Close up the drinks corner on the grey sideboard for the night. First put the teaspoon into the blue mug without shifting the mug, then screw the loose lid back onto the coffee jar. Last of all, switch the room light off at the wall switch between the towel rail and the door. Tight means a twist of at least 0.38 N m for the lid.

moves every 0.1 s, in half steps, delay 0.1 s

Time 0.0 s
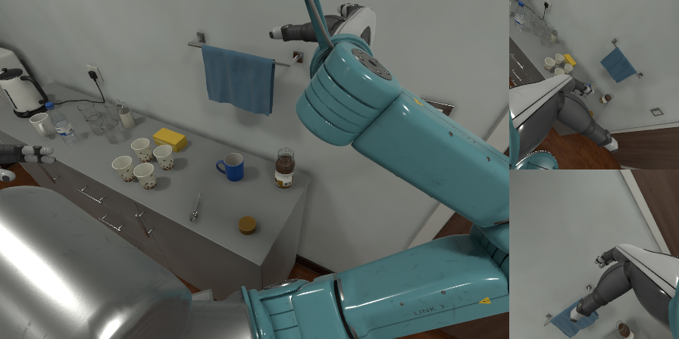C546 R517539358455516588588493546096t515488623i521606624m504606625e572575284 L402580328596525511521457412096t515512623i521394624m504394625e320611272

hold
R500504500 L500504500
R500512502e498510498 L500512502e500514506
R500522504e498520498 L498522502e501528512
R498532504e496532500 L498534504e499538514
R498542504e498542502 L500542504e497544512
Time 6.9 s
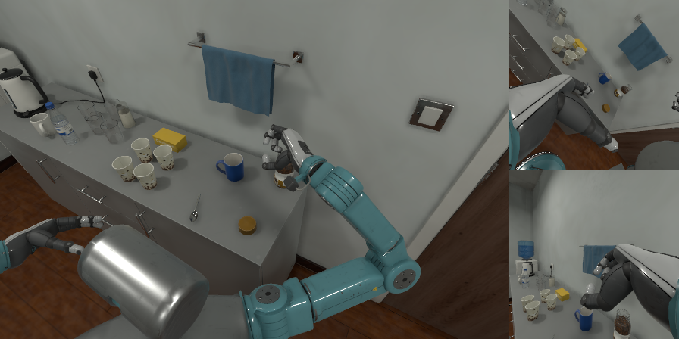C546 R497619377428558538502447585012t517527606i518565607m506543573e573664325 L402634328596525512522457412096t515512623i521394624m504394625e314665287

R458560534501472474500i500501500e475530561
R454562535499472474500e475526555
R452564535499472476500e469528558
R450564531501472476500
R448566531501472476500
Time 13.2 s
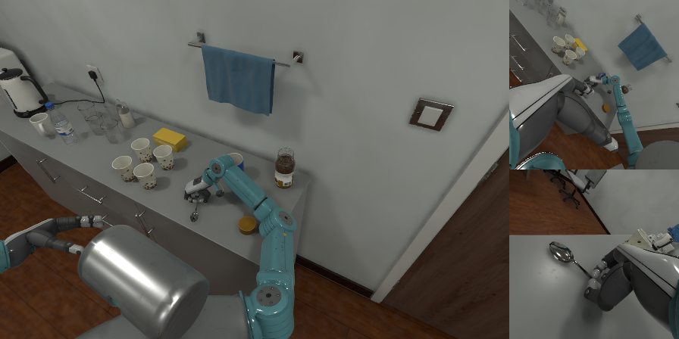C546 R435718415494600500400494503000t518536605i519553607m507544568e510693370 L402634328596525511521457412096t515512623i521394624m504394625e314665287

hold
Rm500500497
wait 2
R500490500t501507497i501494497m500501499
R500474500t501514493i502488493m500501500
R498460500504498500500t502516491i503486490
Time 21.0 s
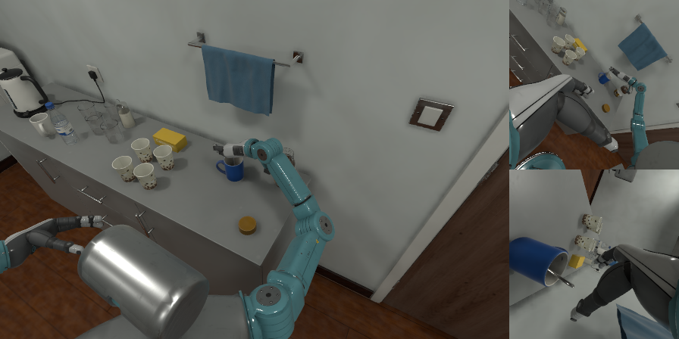C546 R470674447484545588402499482096t515488623i521605624m504605625e538687363 L402634328596525511521457412096t515512623i521394624m504394625e314665287

Rt500507501m500495500 L521506519509512512500t500490501i500510501m500511500
Rm500495500 L534508530513520517500t500489503i500508502m500506500
Rt500505501i500498501m500499500 L542510538515524521500t500498500i500501500m500501500
Rt500501500i500500501m500498500 L548514539517524523500t500499500i500501500m500501500
Ri501500500m500498500 L552516543517524523500t500485501i500510501m500507500
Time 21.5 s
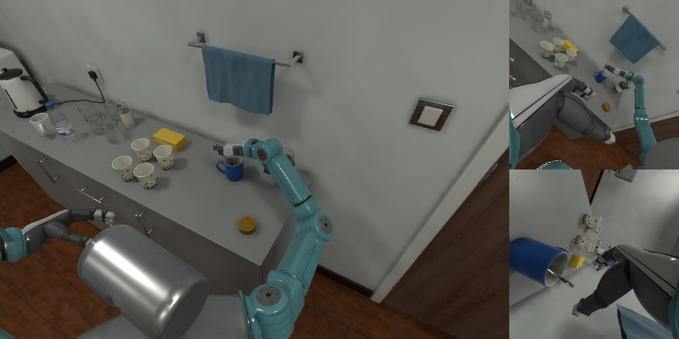C546 R470674447484545588402499482089t515496625i521598626m504600625e538687363 L409636334593537500513468406086t515503625i521403626m504401625e320663302

Ri500500499 L553518545517526523500t500501499i500500499m500502500
L555520545519526523500t500497500i500502500m500502500
L557524545519526523500t500485500i500510500m500506500
L559526545517524523500t500503499i500499500m500499500
L561528547517524523500i500495499m500498500
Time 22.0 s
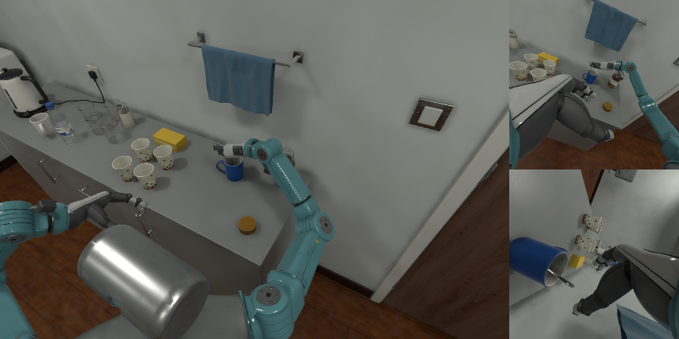C546 R470674447484545588402499482088t515496624i521598625m504599625e538687363 L423642345581557487495485401065t515490626i521413626m504409625e332662319

L563530547517526521500m500496500
L565534549517526521500
L567538548519524523500
R511502487 L569542546519524523500
R530508464500502500500 L568544544519524523500
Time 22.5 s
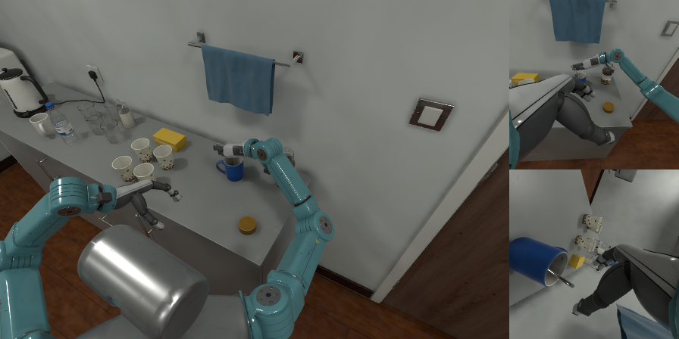C546 R470674447484545588402499482088t515496624i521598625m504599625e539687363 L440652358563575480473497404082t515501624i521405625m504405625e348661331

R547516443502502500500 L568546542517526523500
R558520431 L570548542517526523500
R562520425500502500500 L570550542519524523500
R566520422500502500500 L568552540519524521500
R564520428502502500500e589456405 L564552537517524521500e565494517
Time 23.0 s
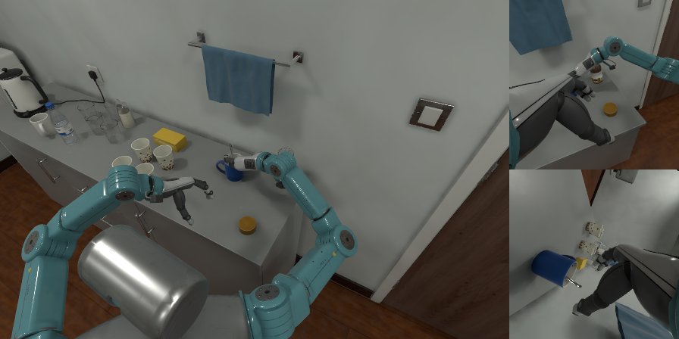C546 R482678433485545588401500484088t515496624i521598625m504599625e554688350 L455664368543588480453503412082t515501624i521405625m504405625e363661338

R563518441e581428402 L558548531515522519500e559480511
R559516447 L554544527515520517500e548468503
R558512457e545352405 L551542525515520517500e548462499
R564510468502500498500e524374419 L550544527515518517500e550464497
R581510480502504500500 L550548529515520517500e560468497
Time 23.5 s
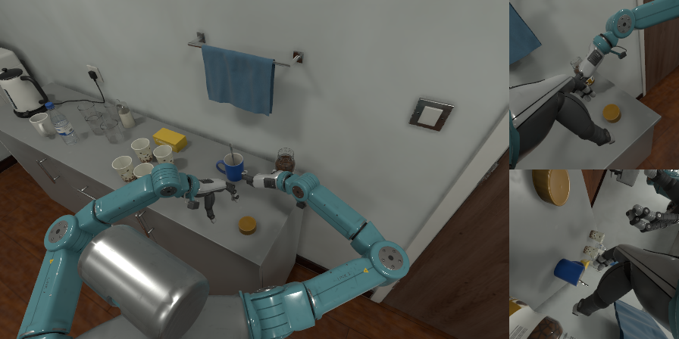C546 R500683416486544589401500484088t515496624i521598625m504599625e574659321 L471678377520597487434504425082t515502624i521405625m504405625e382653340

R593510487502504502500 L556552531517522519500e574472494
R594514497 L556556529517522521500e582490494
R577522512500502500500 L550562527515520519500e580514496
R551526523 L537562520511516513500e562526499
R523522525e501524514 L521552511506508506500
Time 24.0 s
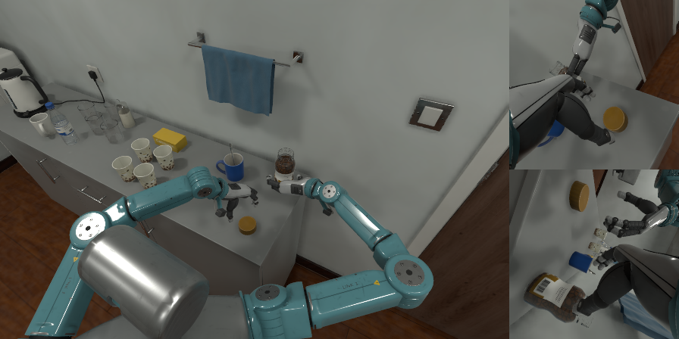C546 R521687416488542590401500487088t515496624i521598625m504599625e576659312 L484693385502600498420500440082t515502624i521405625m504405625e401653338

R505514520 L506536504504502502500
R499508512 L500520500
R498506506 L498508500
hold
L500502500
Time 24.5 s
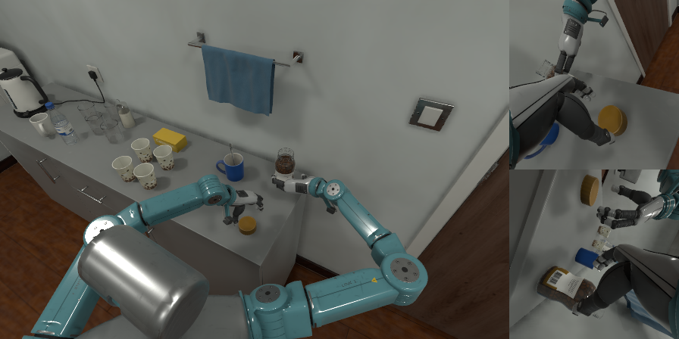C546 R523690420489543590401500487088t515496624i521598625m504599625e576662314 L485700386500600500419500441082t515502624i521405625m504405625e401656339

hold
R500498500502500500500
hold
R500500500
R500502502 Lt500499500i500501500m500501500
